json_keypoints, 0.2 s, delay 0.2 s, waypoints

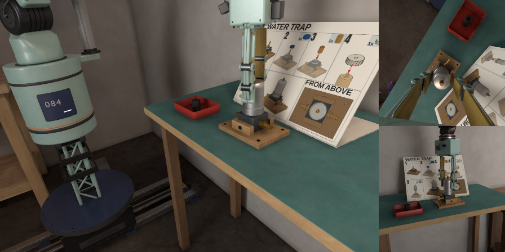R 800 443 125, 0 0 -100, -43 90 0, 62. Camera 1244 -16 330, -78 45 -43, 53 84 -9
{"arm": {"points": [800.0, 442.6, 244.9, 817.4, 405.9, 124.8, 782.4, 479.9, 125.0]}}

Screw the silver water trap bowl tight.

{"arm": {"points": [799.9, 442.9, 245.0, 807.9, 423.8, 125.0, 791.7, 462.5, 125.1]}}
